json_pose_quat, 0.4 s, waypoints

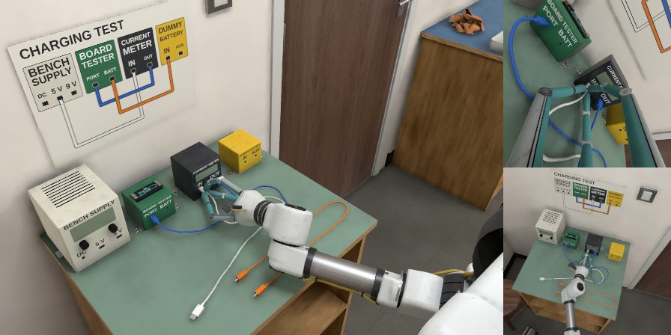R 720 -146 839, 95 10 -30, 23 -88 41, 4, tips 0 -9 200, 7 4 198, -8 3 199. Camera 13 280 1593, 60 -49 -64, -64 -77 -1
{"arm": {"position": [0.720, -0.146, 0.839], "rotation": [0.099, 0.776, 0.221, 0.583], "gripper": 0.004, "thumb": [0.000, -0.009, 0.200], "index": [0.007, 0.004, 0.198], "middle": [-0.008, 0.003, 0.199]}}

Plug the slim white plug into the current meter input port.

{"arm": {"position": [0.717, -0.145, 0.841], "rotation": [0.099, 0.774, 0.222, 0.585], "gripper": 0.032, "thumb": [0.000, -0.023, 0.199], "index": [0.019, 0.011, 0.200], "middle": [-0.019, 0.012, 0.199]}}
